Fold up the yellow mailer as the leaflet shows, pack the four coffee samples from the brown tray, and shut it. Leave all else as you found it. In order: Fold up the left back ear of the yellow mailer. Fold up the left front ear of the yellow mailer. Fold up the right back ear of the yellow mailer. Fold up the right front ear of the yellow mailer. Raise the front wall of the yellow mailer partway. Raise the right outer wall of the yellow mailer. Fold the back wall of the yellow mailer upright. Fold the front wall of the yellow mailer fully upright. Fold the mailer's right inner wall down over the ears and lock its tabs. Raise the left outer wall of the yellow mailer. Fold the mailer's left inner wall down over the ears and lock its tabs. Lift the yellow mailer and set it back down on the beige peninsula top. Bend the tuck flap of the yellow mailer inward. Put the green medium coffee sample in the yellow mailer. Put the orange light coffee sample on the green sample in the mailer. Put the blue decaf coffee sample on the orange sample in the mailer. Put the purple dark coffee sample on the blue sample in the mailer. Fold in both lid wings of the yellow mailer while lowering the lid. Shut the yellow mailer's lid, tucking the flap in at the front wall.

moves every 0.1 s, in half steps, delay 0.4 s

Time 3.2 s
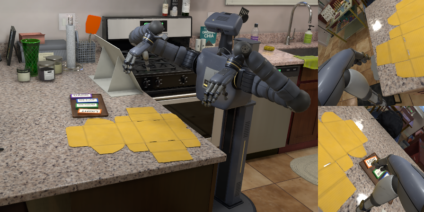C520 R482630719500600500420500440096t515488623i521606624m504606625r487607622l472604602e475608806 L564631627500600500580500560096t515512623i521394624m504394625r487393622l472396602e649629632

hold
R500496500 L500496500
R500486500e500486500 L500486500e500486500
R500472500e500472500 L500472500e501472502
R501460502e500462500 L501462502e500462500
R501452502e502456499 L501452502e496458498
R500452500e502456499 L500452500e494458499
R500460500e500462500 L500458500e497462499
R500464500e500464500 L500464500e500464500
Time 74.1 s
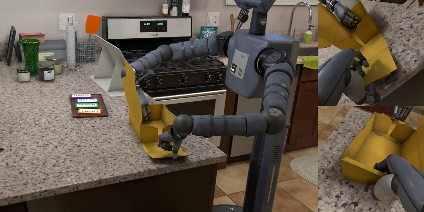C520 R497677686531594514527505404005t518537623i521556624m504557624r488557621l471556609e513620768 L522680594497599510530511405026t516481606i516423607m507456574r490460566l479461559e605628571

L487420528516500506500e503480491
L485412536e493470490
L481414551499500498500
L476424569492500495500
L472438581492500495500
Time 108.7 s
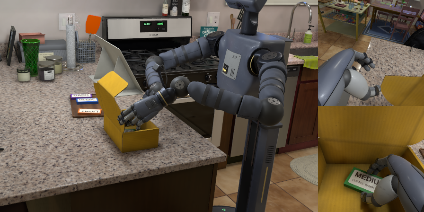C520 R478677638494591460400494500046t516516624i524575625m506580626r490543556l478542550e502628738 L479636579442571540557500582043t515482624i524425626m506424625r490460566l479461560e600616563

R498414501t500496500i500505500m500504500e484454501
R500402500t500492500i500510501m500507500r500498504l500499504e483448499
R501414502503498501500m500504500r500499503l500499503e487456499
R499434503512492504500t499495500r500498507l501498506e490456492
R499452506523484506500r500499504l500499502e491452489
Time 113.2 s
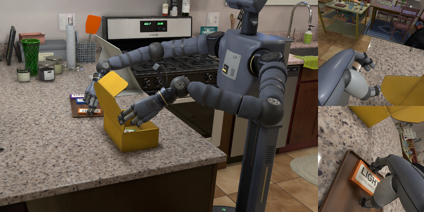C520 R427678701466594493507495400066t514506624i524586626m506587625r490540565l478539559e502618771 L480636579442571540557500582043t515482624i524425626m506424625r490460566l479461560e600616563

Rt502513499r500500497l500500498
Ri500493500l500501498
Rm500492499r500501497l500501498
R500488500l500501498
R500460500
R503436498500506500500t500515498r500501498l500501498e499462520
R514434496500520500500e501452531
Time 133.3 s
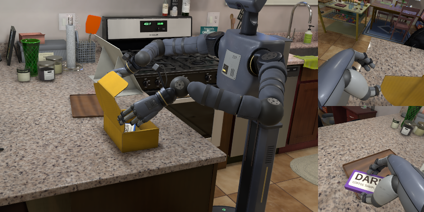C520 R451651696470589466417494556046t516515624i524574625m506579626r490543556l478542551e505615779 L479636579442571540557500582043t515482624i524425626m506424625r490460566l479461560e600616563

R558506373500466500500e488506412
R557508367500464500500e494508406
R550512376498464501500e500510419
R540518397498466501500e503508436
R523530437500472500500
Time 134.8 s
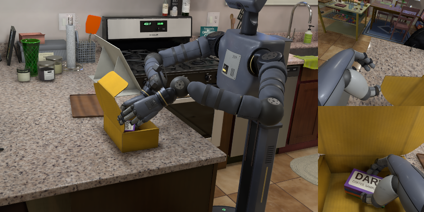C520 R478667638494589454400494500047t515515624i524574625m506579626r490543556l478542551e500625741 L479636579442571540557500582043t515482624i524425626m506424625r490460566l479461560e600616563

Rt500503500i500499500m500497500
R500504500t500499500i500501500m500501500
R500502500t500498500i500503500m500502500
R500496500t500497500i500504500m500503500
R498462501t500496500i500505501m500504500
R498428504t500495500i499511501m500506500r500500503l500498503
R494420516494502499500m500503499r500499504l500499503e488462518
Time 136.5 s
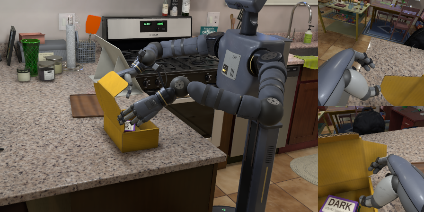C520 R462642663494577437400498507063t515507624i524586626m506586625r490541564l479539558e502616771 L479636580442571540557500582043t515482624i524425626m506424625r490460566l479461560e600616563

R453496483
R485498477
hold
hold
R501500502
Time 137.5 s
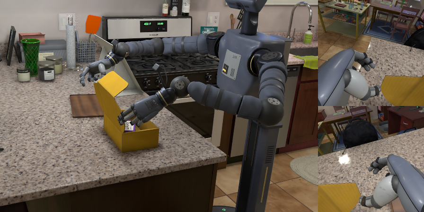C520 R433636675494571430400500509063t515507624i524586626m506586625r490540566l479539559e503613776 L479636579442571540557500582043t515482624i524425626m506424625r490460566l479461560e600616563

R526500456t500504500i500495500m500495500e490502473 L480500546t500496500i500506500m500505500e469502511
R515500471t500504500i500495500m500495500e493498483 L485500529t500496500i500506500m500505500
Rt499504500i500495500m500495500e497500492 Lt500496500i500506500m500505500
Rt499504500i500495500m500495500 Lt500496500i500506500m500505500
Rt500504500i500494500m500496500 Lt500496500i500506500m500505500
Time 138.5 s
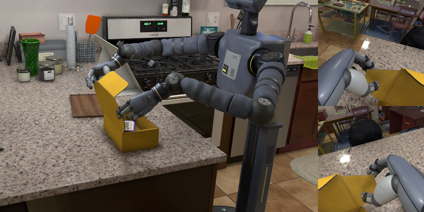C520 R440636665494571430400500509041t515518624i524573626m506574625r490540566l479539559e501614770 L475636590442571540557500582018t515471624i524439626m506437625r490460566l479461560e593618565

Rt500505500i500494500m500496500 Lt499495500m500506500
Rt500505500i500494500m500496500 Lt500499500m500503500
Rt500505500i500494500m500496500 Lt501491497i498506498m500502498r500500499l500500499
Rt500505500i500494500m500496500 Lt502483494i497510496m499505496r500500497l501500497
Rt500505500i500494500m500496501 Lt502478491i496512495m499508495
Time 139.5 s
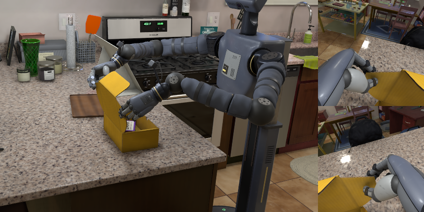C520 R440636665494570429400500509012t515531625i524555626m506561625r490540566l479539559e501614771 L475636590442571541557500582000t515464624i524450625m506447625r490460564l479461557e593618565

R500500500t500505499i499496499m500498499
Rt501512496i498492497m499495497r500501498l500501499 Lm500507496r500499497l500499498
Rt502520493i497490496m499493496r500500497l500500497
Rt502521492i497490496m499492496r500500497
Rt502521492m500492496r500500497l501500497 Lr500499499l500499499
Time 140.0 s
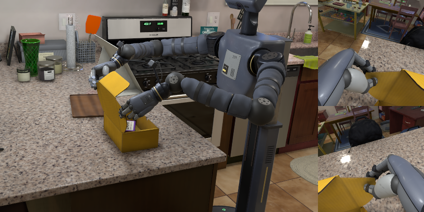C520 R440636666494570429400500509003t515536625i524553626m506555626r490540566l479539559e501614771 L475636590442571541557499582000t515463624i524450626m506447625r490460560l479461554e593618565

Rr500500497
R498500501501502502500t503520492i498490496r500500497l501501498 L500500500
R512500507496512501500r500500497l500500498 L513500506503490505500r499499499l500499499
R529498515487522502500 L530498514505478511500
R542496513482528505500r500501497l500500498 L538496521508472516500
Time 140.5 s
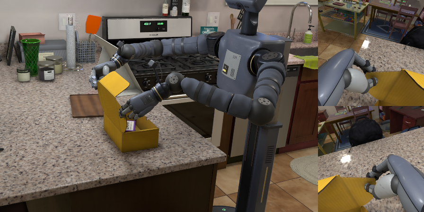C520 R441636665494570429400501509000t515537624i523551625m506553625r490540562l479539556e501614771 L475636590442571541557499582000t515463624i524450626m507447624r490459557l479460552e593618565

R545494507478530507500e512530511 L535496527510470522500
R546496497477528508500i497492497m498491495l500501498 L527496535510470522500
R548500490478524507500 L523500542510474522500
R549504487480520506500t505518493i496491496m499490495r499501499l500501499 L521504546506478520500t506482493m499509496r500499500
R549506487484516505500 L522506548504482517500
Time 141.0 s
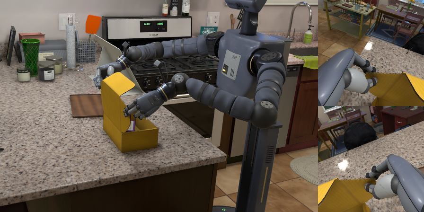C520 R445635668483564425403500523000t514538624i525549625m507554625r490540558l479539553e503618774 L480635593432565535546500589000t514463624i523451625m507446625r490458556l478458551e596621565

R547508488487514506500i496488495m500493497r499502499l500501500 L522508548504486514500t505484494i497511495m499507497e483532521
R545512485487514506500 L519510547504486514500e479532523
R545514478490516507500 L512512547503484512500e469536530
R544514472493516504500e501530447 L506514549501484509500t503482493i496512495m499503499e460536538
R541516468495516503500m499496498e501528442 L502516551500484507500
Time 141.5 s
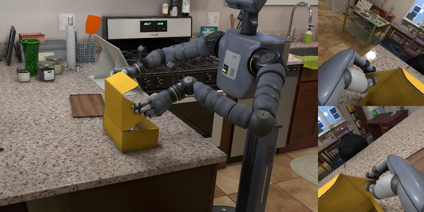C520 R456635667461548421410500544000t514539624i524552626m506552624r490542556l478541551e506628772 L487635602415549520523500597000t515461623i524448626m507448624r490457556l478458551e595631569

R539516468495516503500e509538437 L501516552502484506500e457544552
R537522476496510498500e520548454 L506524546506490501500e477550549
R535528487499500491500e526548478 L515532538507498496500t500484494m500508497e502550539
R533534495501496490500e531546496 L518538527509502492500e518548531
R527540497501494487500t500518493i492482493e527536504 L516544521511504491500t500485494i497519493m500511494e526546529
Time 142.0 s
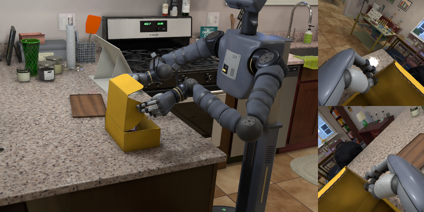C520 R466638663445539426420500559000t517538624i527554627m506552624r489543556l478542551e507636761 L490637612408539505506500600001t517462624i523445627m506447624r490457556l478458551e587640578

R522544497502494484500e527532509 L515546516511506491500e533542524
R516546499502492484500e531536511 L512548511511506491500e531532515
R513548501500492486500 L508548509513506491500m499509495
R509548503500494486500 L506548506512506490500
R504534499 L502534503507506493500t501483494m499507497
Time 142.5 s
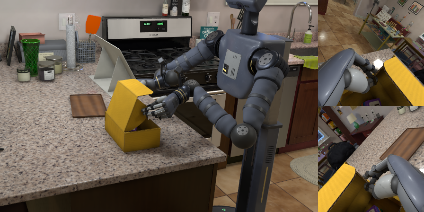C520 R474644664441539429425506566002t516538624i527557627m505554625r489543556l478542551e514648756 L496643618408539499497495600003t516461623i524442628m506444626r490457556l478458551e588652588

R501518494 L498518504
L494510506502506496500
Lt503482493i496516494m500505498
hold
Rt504515494i498485494m500494497 Lt503483494i496515494
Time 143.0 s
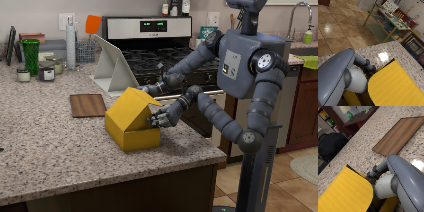C520 R478653667445543428425513565001t514538624i523555627m505554625r489543556l478542551e520655759 L500653619410544503497487599002t515463624i525445627m506447624r490457556l478458551e595658590

Rt502507498i500494498m500498499 Lt502487496i495513495m499503499
R500504493t499500500i499501500m500501500 Lt501489497i495512496m499501500
R500502493t499499500i498502500m500503500 Lt501491497i496511496m499500500
R501500494t499498500i499503500m500504500 Lt501492497i497511496m500499500
R514500510503492498500t500496499i499503499m500505500 Lt501493498i497510496
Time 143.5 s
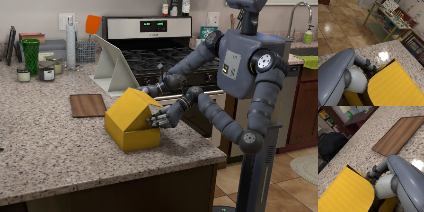C520 R478654667446544428425513565001t515537624i524554627m506553625r489543556l478542551e520655760 L501654618410544504498486599002t516463624i526446627m507447625r490457556l478458551e595658590

R527500530506486501500t500489500i500512499m500510501r500498503l500499502 Lt501493498m500502499l500500501
R529500541505484504500t501492500i500513498r501497504l501498505 Lt501494499m500502499
R525500541505484504500i501509497m500506500r500500505l500499504e506480563 Lr500500501
R510496534510480501500i501501499m501503500r500500503e496466560 Li497508497l501501501
R496492527519476500500i501496500r500500502l500500502e488454558 Lt502494498r500501501
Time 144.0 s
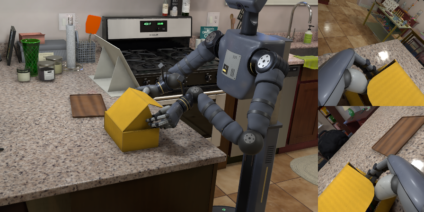C520 R480654668449545427423513562011t514534624i523561627m506559625r489543556l478542551e520654761 L500654618410544505498486599003t515464624i525446626m506446625r490457556l478458551e595658590

R486480526525470498500r500500502
R480468528528466496500r500500502
R475456531529464497500i500499500r500500502l501500502 Lr500500501l500500501
R475448531529466497500r500500502
R483462521519478497500r500500502 L498502501
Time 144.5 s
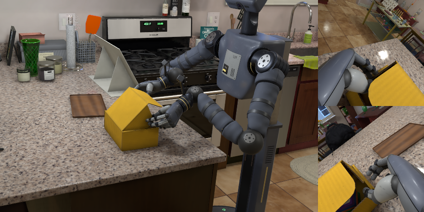C520 R484653677463553424412505547026t515527624i524569625m506567625r490541562l478540556e520647778 L500654619411545506499486599002t515464624i524447626m506447624r490458557l478459552e595658590

R493486507l500500501
R498500501502498499500r500499501l500499501
Rr500499501
hold
hold
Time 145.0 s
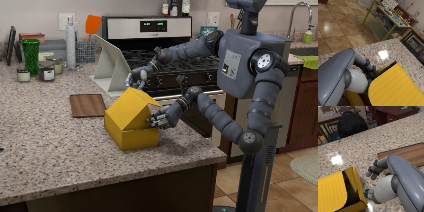C520 R479643684484571431402500522025t515527624i524567625m507567625r490541565l479540559e516629790 L500654619411545506499486599002t516464624i524447626m506447624r490458558l478459553e595658590

hold
R489468469518482502500t500492500i500507500m500508500
R482436435538464504500t500484500i500516500m500516500e433454420
R486432421545458504500t500481500i500518500m500518500e428438401
R496448417545456504500e440438398 Lt500495499i499507498
R504466418544458505500
R513480417539462505500
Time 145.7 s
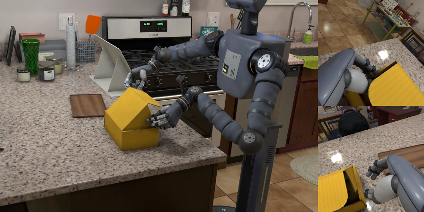C520 R479640682488574434401499517028t515525624i524569625m507569625r490540566l478539560e513627787 L500654620411545506499486599002t516464624i524447626m506447624r490458558l478459553e595658590

R524496405535468506500
R532508403529472505500
R524514431519480504500 Lm500499500
R511518466511488502500
R502528492506494501500
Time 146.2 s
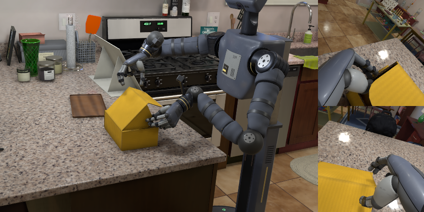C520 R479629661505595469403497476065t515507624i524586625m507586625r490540566l478539560e498612758 L500654619411545506499486599002t516465624i525448626m506448624r490458558l478459553e595658590

R497534499
R498522501
R500508500
hold
hold
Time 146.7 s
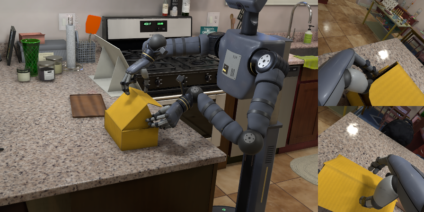C520 R484633646506599488409500459065t515506624i524586625m507586625r490540566l478539560e497609740 L500654619411545506499486599003t516465625i525448626m506447624r490458558l478459553e595658590

Rt501500501
hold
Rt501501501 Lt500497499i499503499
Rt501501500 Lt501500500i500499500
L498498501t500502500i500498500m500498500
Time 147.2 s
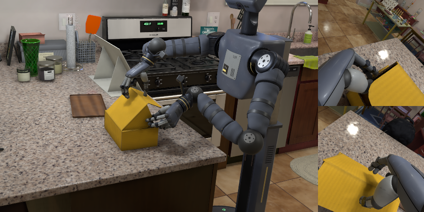C520 R484636646506599487409500459065t514506624i524586625m507586625r490540566l478539560e497611740 L500654619411545506499486599002t516465625i525448626m506447624r490458558l478459553e595658590

L500496500t500503500i500497500m500497500
L515496505497506499500t500504500i500496500m500495500
L539498513494516499500t500507500i500489500m500492501r500500502l500500501e535488473
Re498490501 L552498507492524495500t499507500i500486500m500490501r500502503l500500503
L546496487490530492500t499504500i499491499r500502504l501502505
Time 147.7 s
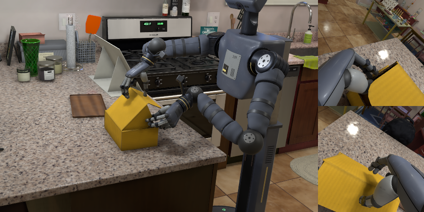C520 R484636646506599487409500460064t515507625i524586625m507586625r490540566l478539560e497611740 L500654619411545506499486599004t516466625i525446626m506446624r490458558l478459553e595658590

R500508500498500504500 L535488463486536485500r500502504
R499524503495502508500t499500500 L528478441483542478500m500498500l501501503
R495536503494502513500 L526468419480544473500r500500502e588360411
R491540501492502520500 L524458398480546473500r500500502l500500501
R496540501489502527500 L517460410486534478500l500500501
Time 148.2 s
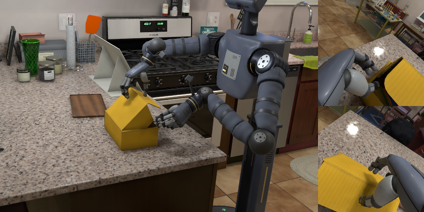C520 R484636646506599487409500460064t516507625i524586625m507586625r490540566l478539560e497609741 L509654620415549518516491598025t515474625i525433626m506435625r490460561l478460556e605653581

R505542504488500529500 L508476454493516490500i500501500
R509542506488500529500t498504500 Lr500499501
R510542508491500523500t499505500
R514540507494500513500
R517536508t499505500
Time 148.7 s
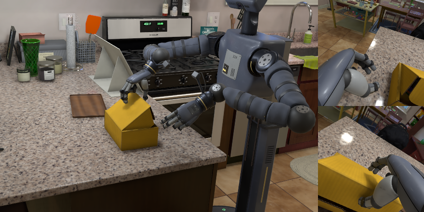C520 R483644646491598481409484461067t516504624i524586625m507586625r490540566l478539560e498615744 L517646599439570536551500586026t515474625i524433625m506433625r490460565l479461559e628619562

R514528507
R508514505t499505500
R503508501500500500500
Rm499495500
hold
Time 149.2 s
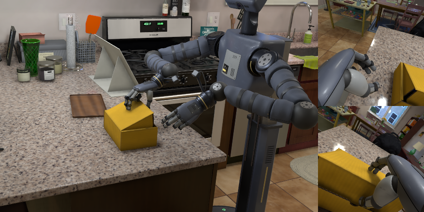C520 R486654648475593474413466463067t515505624i524586625m507588625r490540566l478539560e500624748 L517645598440571537552500585025t515474625i524434625m506433625r490460566l479461559e629617561

R500506500m499494500
Rm500493500
hold
Rm500492500
Rm500492499 L499500498
Rt500503500m499491499
Rm499490499
R500506500502500496500t500498500i500504500m499495499 L498496501t500503500i500496500m500496500
R500506500515502483500t500489500i500511500m500504500 L498482508492506495500t500512500i500487500m500488500
R500504500529504471500t501486500m500506500e489468464 L497468514485512491500t500520500i500480500m500480500
R504506499527504475500t501490500i500508500m500508501 L497462517482514488500t500521500i500479500m500480500
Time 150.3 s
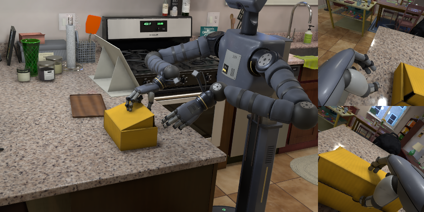C520 R487655648474593474414465463066t514507624i524587625m506590625r490540566l478539560e500625749 L517645598440571537552500585025t515474625i524434625m506433625r490460566l479461559e629617561

R508512502519502485500i500503500m499506500 L497460517482514488500
R507520503513502491500 L497460517483516489500
R504520502511502495500m500502500 L498464516483514489500m500498500
R501522502 L497478509488508493500
R498522501
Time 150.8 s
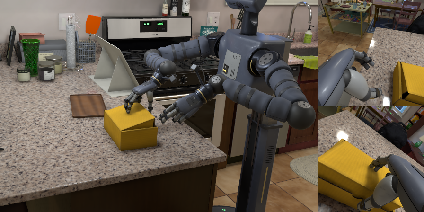C520 R488656648487599489409484461088t515494624i524598625m506596625r490540566l478539560e499620743 L517640600447577534558504581062t515492625i524414626m506414625r490460566l479461559e624617561

R498516501501500497500m499500501 L498500501
R499504506
R494482528496500498500
R489454553490500499500
R488436565486498500500m500499500e495476584
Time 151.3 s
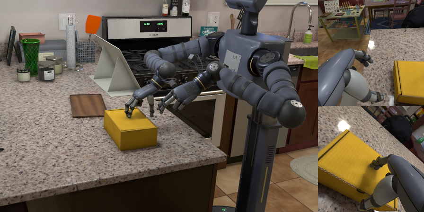C520 R489660649491600496409490461091t515494624i524599625m507600625r490540566l478539560e499621740 L517633603456585529566509575075t515498625i524408625m506408625r490460566l479461559e617617561

R490434569486498500500e500470584
R492434565488498500500e504470579
R493436562488498500500
R490436561488498500500
R489440560488498500500
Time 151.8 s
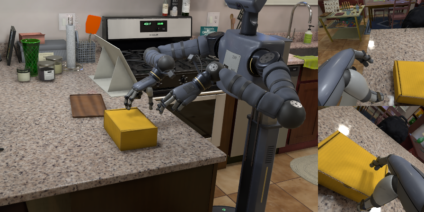C520 R487652658492599490409488461091t515494624i524599625m506600626r490540566l478539560e498618752 L516633603456585530566509575075t515499625i524408625m506408625r490460566l479461559e617616561

R494464538493500500500
R499488513
hold
hold
hold
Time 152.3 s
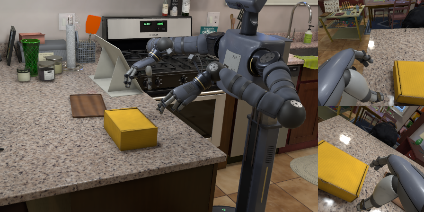C520 R485634675491597478410483461091t515494624i524599625m506600625r490540566l478539560e502611774 L517633603456585530566509575075t515499625i524408625m506408625r490460566l479461559e617616561

hold
R499500503
R499500503 L501498502
hold
L500500500
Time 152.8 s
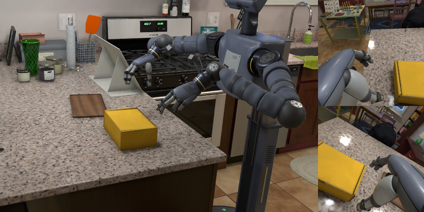C520 R485633676491597478409483461091t515494624i524599625m506600625r490540566l478539560e502611776 L517633603456585529566509575075t515499625i524408625m506408625r490460566l479461559e617616561

hold
hold
hold
hold
hold
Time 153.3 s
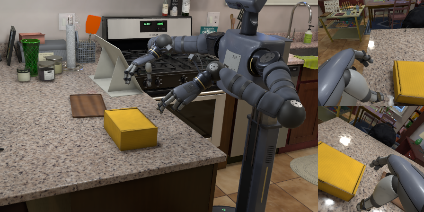C520 R485633677491597477409483461091t515494624i524599625m506600625r490540566l478539560e502611776 L517632603455585529566509575075t515499625i524408625m506408625r490460566l479461559e617616561

hold
hold
hold
hold
hold
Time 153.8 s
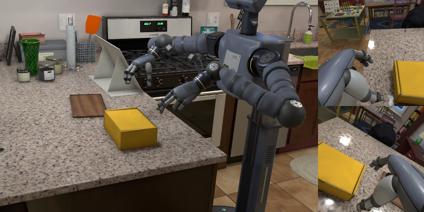C520 R485633677491597478409483461091t515494624i524599625m506600625r490540566l478539560e502611776 L517632603456585529566509575075t515499625i524408625m506408625r490460566l479461559e617617561

hold
hold
hold
hold
hold
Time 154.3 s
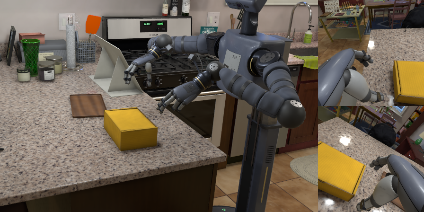C520 R485633677491597478409483461091t515494624i524599625m506600625r490540566l478539560e502611776 L517632603456585529566509575075t515499625i524408625m506408625r490460566l479461559e617617561

done
